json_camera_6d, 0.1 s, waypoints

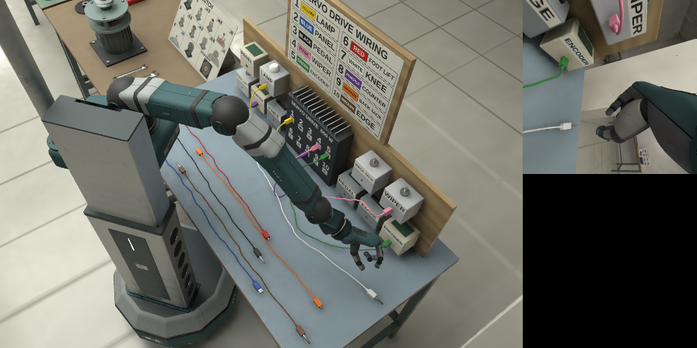R 310 261 1324, 22 91 36, 97 -16 -17, 14, tips 15 26 125, 15 68 125, 6 44 74. Base. Camera 2158, 0 -59 -80
{"arm": {"position": [0.310, 0.261, 1.324], "rotation": [0.094, -0.389, 0.917, 0.972, -0.163, -0.169], "gripper": 0.014, "thumb": [0.015, 0.026, 0.125], "index": [0.015, 0.068, 0.125], "middle": [0.006, 0.044, 0.074]}, "base": [0.000, 0.000, 0.000]}

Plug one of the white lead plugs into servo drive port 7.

{"arm": {"position": [0.318, 0.297, 1.359], "rotation": [-0.196, -0.065, 0.978, 0.951, -0.256, 0.173], "gripper": 0.015, "thumb": [0.015, 0.026, 0.125], "index": [0.015, 0.068, 0.125], "middle": [0.006, 0.044, 0.074]}, "base": [0.000, 0.000, 0.000]}
